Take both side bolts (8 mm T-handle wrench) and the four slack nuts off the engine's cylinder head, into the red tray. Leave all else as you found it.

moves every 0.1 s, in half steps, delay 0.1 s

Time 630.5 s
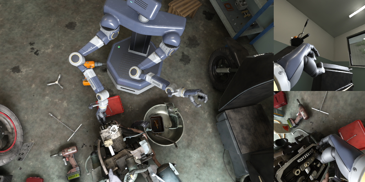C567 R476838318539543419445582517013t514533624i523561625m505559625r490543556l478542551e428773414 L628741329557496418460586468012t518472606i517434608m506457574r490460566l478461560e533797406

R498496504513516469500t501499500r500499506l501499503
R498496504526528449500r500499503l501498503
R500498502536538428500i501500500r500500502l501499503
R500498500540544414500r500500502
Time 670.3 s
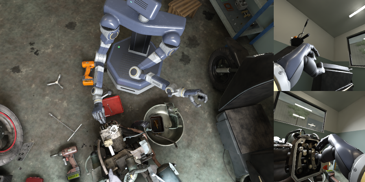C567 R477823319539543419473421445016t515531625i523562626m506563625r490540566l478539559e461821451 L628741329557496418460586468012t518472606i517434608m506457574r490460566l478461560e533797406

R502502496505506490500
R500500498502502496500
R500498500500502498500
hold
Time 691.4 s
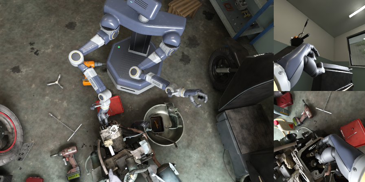C567 R480825313540543419443581516009t516533624i524562626m505552621r490541561l478541555e431758407 L628741329557496418460586468012t518472606i517434608m506457574r490460566l478461560e533797406

Ri500502500m502515505r500499503l501498503
Rm501500500l501499503
Ri500504500m500497500r500500502
Rm499496499l500500502
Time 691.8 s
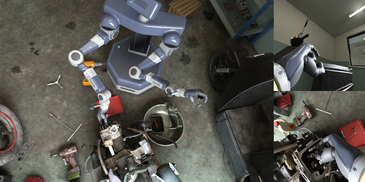C567 R479824313539543419443581516017t515532624i523560625m507566626r490539564l479539558e431758407 L628741329557496418460586468012t518472606i517434608m506457574r490460566l478461560e533797406

Rm499497500r500501501
Ri501504501m500498500r500501501
R504500502502502496500m500499500
R501498506510510479500
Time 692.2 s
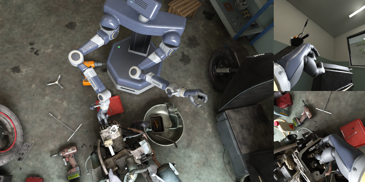C567 R479824313539543418444581516015t515532624i523561624m506562626r490540566l478539560e431758407 L628741329557496418460586468012t518472606i517434608m506457574r490460566l478461560e533797406

R497496508521522458500i501504502
R495496508529534435500
R495496506537544418500i500499500
R498496502542546412500i499497499
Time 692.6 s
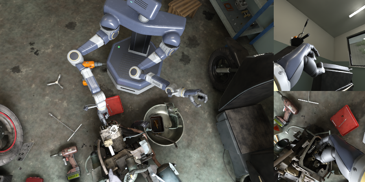C567 R479824314539543418483590539017t515532624i524566626m506562625r490540566l478539560e429762410 L628741329557496418460586468012t518472606i517434608m506457574r490460566l478461560e533797406

R500498500542546410500
R502500500542546410500
R502500502542546410500i500499500
R502498502542546412500
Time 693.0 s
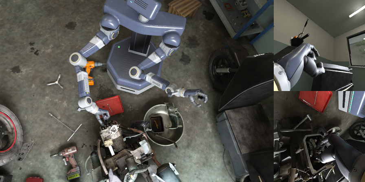C567 R478824314539543419555560558016t515532624i523563625m506562625r490540566l478539560e430775413 L628741329557496418460586468012t518472606i517434608m506457574r490460566l478461560e533797406

R500500500540546412500
R500500500540546412500
R502500502542546412500
R502500502542548412500
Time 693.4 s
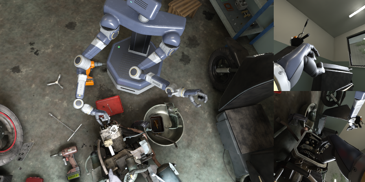C567 R478824314539543419592491539016t515532624i523562625m506562625r490540566l478539560e435788417 L628741329557496418460586468012t518472606i517434608m506457574r490460566l478461560e533797406

R500500502542548412500
R500500502540546412500
R502498502540546412500
R502498502542548412500
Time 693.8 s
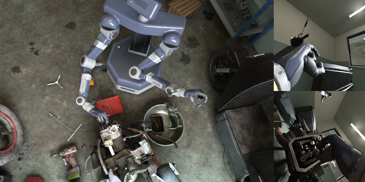C567 R479825314539543419569427495016t515532624i523562625m506562625r490540566l478539560e441803428 L628741329557496418460586468012t518472606i517434608m506457574r490460566l478461560e533797406

R502498502542548412500
R502498500542548412500
R504498500540546414500
R504498502532538429500
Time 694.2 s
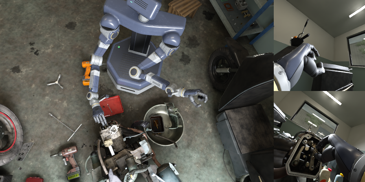C567 R479824315539543419501412453016t515532624i523562625m506562625r490540566l478539560e453816442 L628741329557496418460586468012t518472606i517434608m506457574r490460566l478461560e533797406

R502500500526528449500
R504502496515516473500
R507504495
R505502492498500500500
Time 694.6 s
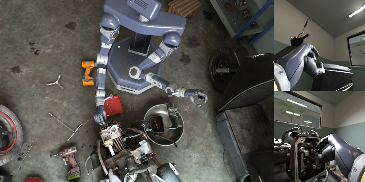C567 R479825314539544419465426443016t515532624i523562625m506562625r490540566l478539560e464821447 L628741329557496418460586468012t518472606i517434608m506457574r490460566l478461560e533797406

R503500494498500500500t500504500i500496500m500496500
Rt500505500i500495500m500495500
Rt500505500i500495500m500495500
Rt500505500m500495500
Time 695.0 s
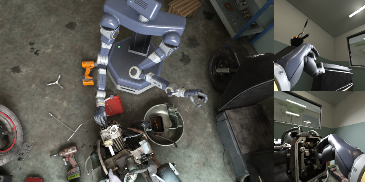C567 R480825313539543419464426444009t515535625i524558626m506558625r490540566l478539560e465821446 L628741329557496418460586468012t518472606i517434608m506457574r490460566l478461560e533797406

R500498500t500500499i500500499m500495500
Rt500505498i500497499m500498499
Rt501511496i499494498m500497497r500500498l501500498
Rt501514496i499493498m500496497r500500497
Rm500495497r500500497l501501497
Rr500500497
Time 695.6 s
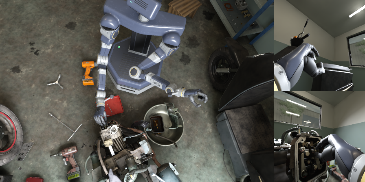C567 R480826313539543419464426444005t516536624i524556625m506556625r490540564l479539558e465821446 L628741329557496418460586468012t518472606i517434608m506457574r490460566l478461560e533797406

Rr500500497l501500497
Rm499494497r500500497l500500498
hold
R500496500497496506500r500501497l500500498
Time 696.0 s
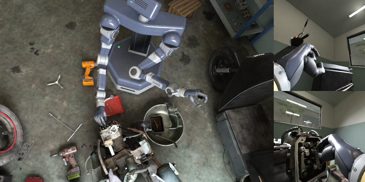C567 R480826313539543419464426444005t516536624i524556625m506556625r490540561l479540555e465821446 L628741329557496418460586468012t518472606i517434608m506457574r490460566l478461560e533797406

R500496500484482534500
R498496500468466567500t500512496r500501497l500501498
R498498500461458580500t500514495l500501498
R498498500461456582500t500515495i498494498r500501498
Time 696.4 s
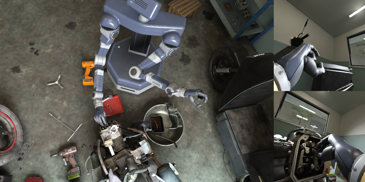C567 R480825313539543418492414450004t516536624i524556625m506555625r490541558l479540553e458819443 L628741329557496418460586468012t518472606i517434608m506457574r490460566l478461560e533797406

R500498500461456582500t500517494i498492497m500495497l500501499
R500496500461456584500t500517494i497490497m500499500r499502499
R500496500461454584500i497489496m501501501
R500496498461454584500
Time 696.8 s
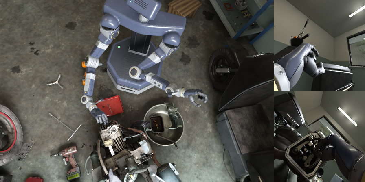C567 R479825313538543418557419484001t516538624i524557626m505551622r490542556l478541551e446808431 L628741329557496418460586468012t518472606i517434608m506457574r490460566l478461560e533797406

R502498498461456584500
R502498500461456582500
R502500500461456582500
R502500500461456582500t499512495m500502501
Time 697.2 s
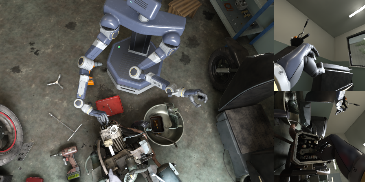C567 R479825313539543418591470528001t516539624i524558626m506551623r490543556l478542551e438794419 L628741329557496418460586468012t518472606i517434608m506457574r490460566l478461560e533797406

R502500500463458582500t499511496i498489496m500503502
R502500500463458582500t499512495i498488495m500502501
R502502500461458582500t499514494
R502502500461456582500t500515494i497488495m501501501
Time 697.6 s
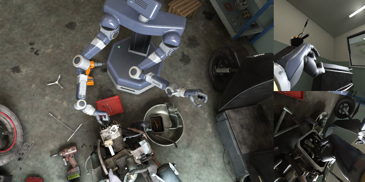C567 R479824313539543418575537555001t516538624i524557626m506551623r490543556l478542551e434782413 L628741329557496418460586468012t518472606i517434608m506457574r490460566l478461560e533797406

R500502500461458582500m501502502
R500502500461458582500
R498502500461458582500
R498502498461458582500
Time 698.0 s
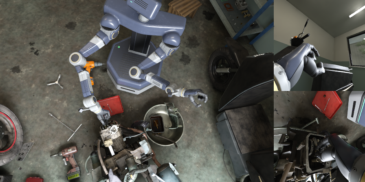C567 R480824313539543419516584552001t515538624i524557625m506551623r490543556l478542551e430770411 L628741329557496418460586468012t518472606i517434608m506457574r490460566l478461560e533797406

R498502498461458582500
R498500498463462576500t500512496i498491497e510462483
R498500498477476546500t500504499i499497499m500501501
R496500498492492515500t500499500i500501500m500501500
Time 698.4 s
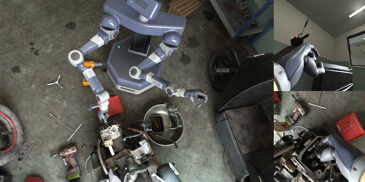C567 R480825313539543419451584521001t515538624i524557625m506551623r490543556l478542551e431758407 L628741329557496418460586468012t518472606i517434608m506457574r490460566l478461560e533797406

R496498498498500502500t500498500i500502500m500503500
Rt500498500i500503500m500505501
Rt500497500i500504500m500506501
Rm500506502
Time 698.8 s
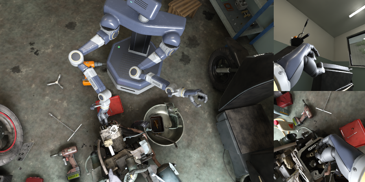C567 R480825313540543419443581515005t515535624i524559626m505551622r490543556l478542551e431758407 L628741329557496418460586468012t518472606i517434608m506457574r490460566l478461560e533797406

Rt500499500m501506502
Rm501506502
Rm501506502
R498498496
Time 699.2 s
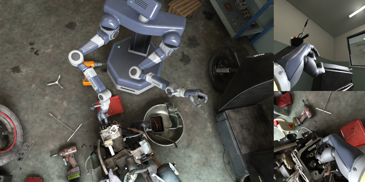C567 R480825313540543419443581516011t515533624i524562626m506555622r490543556l478542551e431758407 L628741329557496418460586468012t518472606i517434608m506457574r490460566l478461560e533797406

Rm500504502
Rm500500501
Ri500503500m500497499
hold
R502500502502502496500m499496499
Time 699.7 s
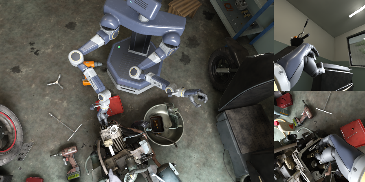C567 R480824313539543419444581516012t515533624i524560625m506559624r490543556l478542551e431758407 L628741329557496418460586468012t518472606i517434608m506457574r490460566l478461560e533797406

R499498506510512479500i501504502m499496499
R497496508519524458500
R495494508529534435500m500497499
R495496506539542418500m500498499
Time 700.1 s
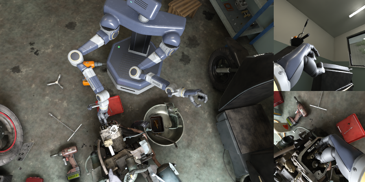C567 R479824314538543418459587527012t515533624i524564626m505556623r490543556l478542551e430760408 L628741329557496418460586468012t518472606i517434608m506457574r490460566l478461560e533797406

R498496502542546412500i500498499
R500498500542546410500m500502500r500499501l500499501
R500500500542546410500t500499500m501505502r500499502l500500503
R500500500542546410500m501506502r500498506l500499503
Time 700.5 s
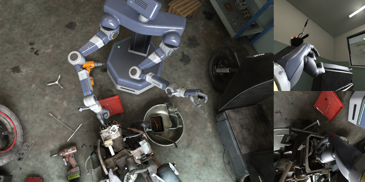C567 R479824314539543419530578555011t515533624i524563626m505555622r490543556l478541551e429771412 L628741329557496418460586468012t518472606i517434608m506457574r490460566l478461560e533797406

R502498502542546410500m501505502r500499504l501497504
R502500502542548412500l501498503
R500500500540548412500m500502501r500500502l501499503
R500500502540546412500t500499500
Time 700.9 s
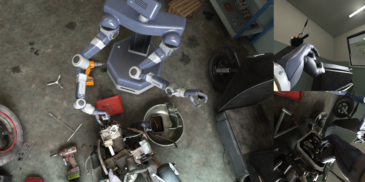C567 R479824314539544419585518550015t515532624i524562625m506561625r490541561l478539556e433785416 L628741329557496418460586468012t518472606i517434608m506457574r490460566l478461560e533797406

R502500502542546412500i499500500r500500502l501500502
R502500502542546412500r500500502
R500500502540548412500r500500502l500500502
R502500502540548412500r500500502
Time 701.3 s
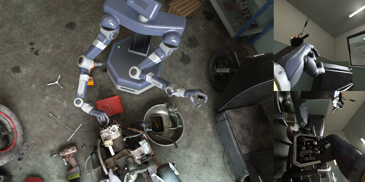C567 R479824314539544419584447512016t515531624i523563625m506562625r490541564l479539558e439799424 L628741329557496418460586468012t518472606i517434608m506457574r490460566l478461560e533797406

R502498502542546412500
R502498500542546412500r500499501
R502498500542548412500
R502498500539546416500
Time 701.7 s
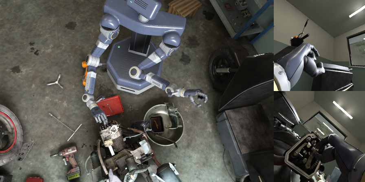C567 R479824315539543419529410466016t515531624i523563625m506561625r490541566l478539560e449814438 L628741329557496418460586468012t518472606i517434608m506457574r490460566l478461560e533797406

R502498502534538429500
R502500502526530447500
R504502496513516471500
R507504493
